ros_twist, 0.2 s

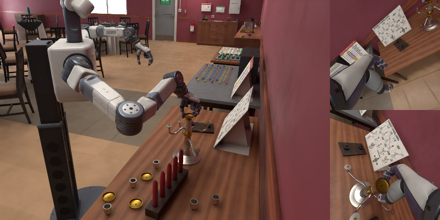R 574 -206 251, 0 0 -100, 97 25 0, 48, tips 16 13 124, 24 76 125, 6 75 125, -10 43 56, -22 42 50. L 429 400 373, 0 0 -100, -91 42 0, 55, tips 15 -12 125, 24 -82 125, 6 -82 126, -10 -40 66, -21 -39 59. Base. Camera 223 -1291 769, 19 90 -40, 98 -20 2

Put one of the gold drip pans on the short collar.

right_twist: {linear: {x: -0.001, y: 0.012, z: 0.000}, angular: {x: 0.00, y: 0.00, z: 0.00}}
right_gripper: {position: 0.033}
right_thumb: {thumb_x: 0.000, thumb_y: 0.000, thumb_z: 0.000}
right_index: {index_x: 0.000, index_y: 0.000, index_z: 0.000}
right_middle: {middle_x: 0.000, middle_y: 0.000, middle_z: 0.000}
right_ring: {ring_x: 0.000, ring_y: 0.000, ring_z: 0.000}
right_little: {little_x: 0.000, little_y: 0.000, little_z: 0.000}
left_twist: {linear: {x: 0.000, y: 0.000, z: 0.000}, angular: {x: 0.00, y: 0.00, z: 0.00}}
left_gripper: {position: 0.055}
left_thumb: {thumb_x: 0.000, thumb_y: 0.000, thumb_z: 0.000}
left_index: {index_x: 0.000, index_y: 0.000, index_z: 0.000}
left_middle: {middle_x: 0.000, middle_y: 0.000, middle_z: 0.000}
left_ring: {ring_x: 0.000, ring_y: 0.000, ring_z: 0.000}
left_little: {little_x: 0.000, little_y: 0.000, little_z: 0.000}
cmd_vel: {linear: {x: 0.000, y: 0.000}, angular: {z: 0.00}}
